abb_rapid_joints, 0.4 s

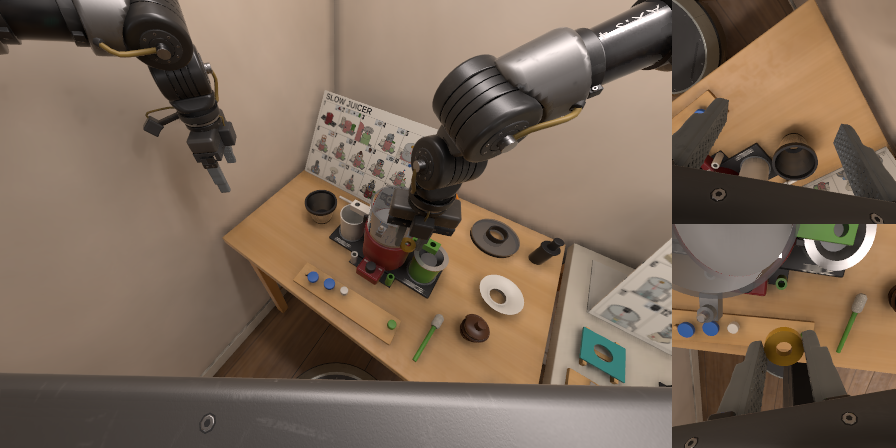R joints 122 18 -119 131 -57 11 -147, 396 -143 249, 1 1 -100, -24 -97 -1, 31. L joints 120 29 -121 98 -71 24 73, 549 259 293, 1 0 -100, 99 14 0, 90. Torso joints 762. Base. Head 1 53. Camera 124 2 670, 60 1 -80, 2 -100 0
T_ROB_R: MoveAbsJ [122.0,18.2,-118.9,131.4,-56.8,11.3,-147.1], vmax, fine, tool0;
T_ROB_R: g_MoveTo 31.1;
T_ROB_L: MoveAbsJ [120.2,29.2,-120.9,97.6,-71.4,23.7,73.3], vmax, fine, tool0;
T_ROB_L: g_MoveTo 89.6;
Set_torso [762.3];
Set_base [0.0,0.0,0.0];
Set_head [1.1,53.3];

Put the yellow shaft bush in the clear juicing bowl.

T_ROB_R: MoveAbsJ [120.8,17.0,-122.9,112.9,-58.1,18.5,-155.1], vmax, fine, tool0;
T_ROB_R: g_MoveTo 26.5;
T_ROB_L: MoveAbsJ [120.1,29.1,-120.9,97.5,-71.3,23.6,73.3], vmax, fine, tool0;
Set_base [0.1,0.0,0.0];
